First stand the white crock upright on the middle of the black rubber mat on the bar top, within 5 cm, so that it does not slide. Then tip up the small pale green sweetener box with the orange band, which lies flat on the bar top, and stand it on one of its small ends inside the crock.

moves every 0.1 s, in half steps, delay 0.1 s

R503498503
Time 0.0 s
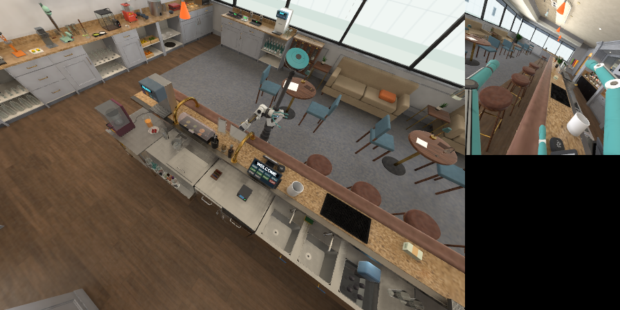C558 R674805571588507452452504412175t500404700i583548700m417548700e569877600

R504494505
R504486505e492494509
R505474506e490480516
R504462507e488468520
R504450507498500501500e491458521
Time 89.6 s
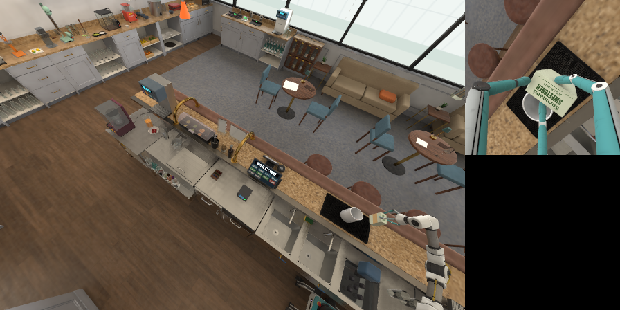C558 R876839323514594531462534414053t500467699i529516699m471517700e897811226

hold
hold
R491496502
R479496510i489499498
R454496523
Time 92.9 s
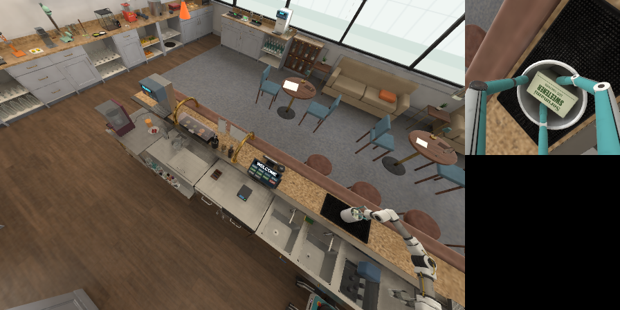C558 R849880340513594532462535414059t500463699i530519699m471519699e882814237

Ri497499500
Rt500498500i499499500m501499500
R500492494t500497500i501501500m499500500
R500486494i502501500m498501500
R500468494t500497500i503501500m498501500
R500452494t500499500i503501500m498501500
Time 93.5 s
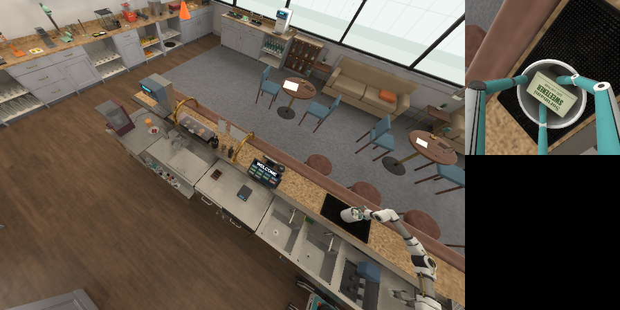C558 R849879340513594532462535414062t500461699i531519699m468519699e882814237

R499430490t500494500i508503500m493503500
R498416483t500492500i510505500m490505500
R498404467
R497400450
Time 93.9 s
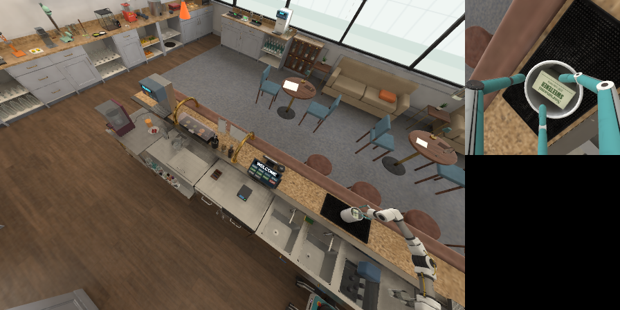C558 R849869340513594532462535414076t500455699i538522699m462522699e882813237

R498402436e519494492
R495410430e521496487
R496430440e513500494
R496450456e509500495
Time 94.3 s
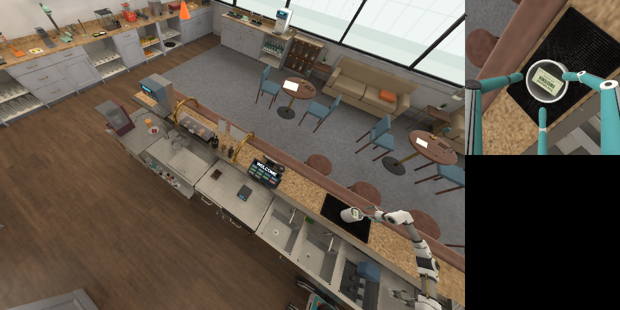C558 R848853331513594533462535415084t500452699i542524699m458525699e886812235

R499472474e500502500
hold
hold
hold
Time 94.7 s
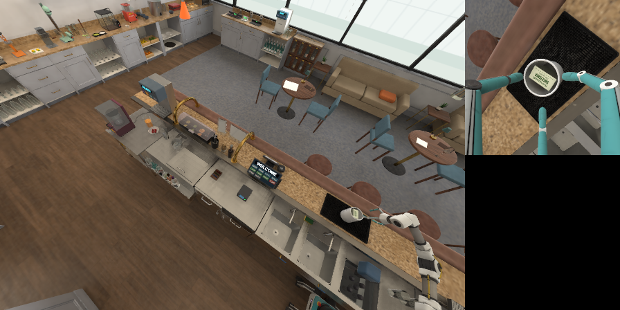C558 R848847325513594532462535414084t500452699i542524699m458525699e887812234

hold
hold
hold
hold
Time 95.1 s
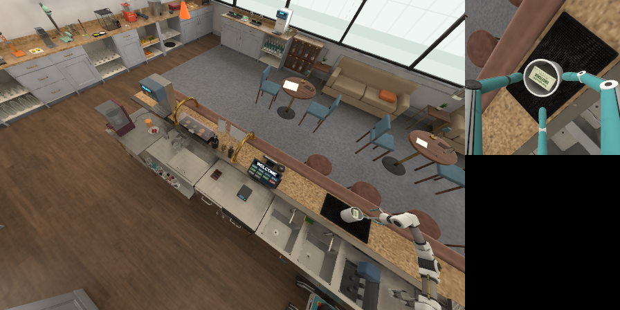C558 R848847325513594532462535414084t500452699i542524699m458525699e887812234

hold
hold
hold
hold
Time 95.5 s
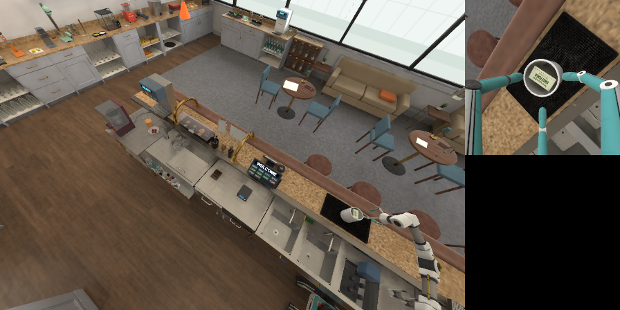C558 R848847325513594532462535414084t500452699i542524699m458525699e887812234

done
